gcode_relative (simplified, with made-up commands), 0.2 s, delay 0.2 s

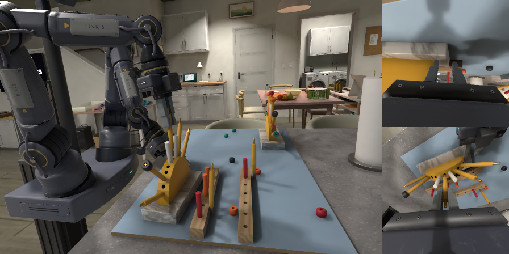R 454 -199 228, 17 -5 -98, 35 94 1, 11. L 450 -87 55, 70 -21 -68, 26 97 -2, 30. Base. Camera 648 -762 361, -23 94 -25, 97 22 -7

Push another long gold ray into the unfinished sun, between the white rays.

T1 G91 G1 X0.9 Y-0.6 Z-0.1 A0.0 B0.0 C0.0 S0.0
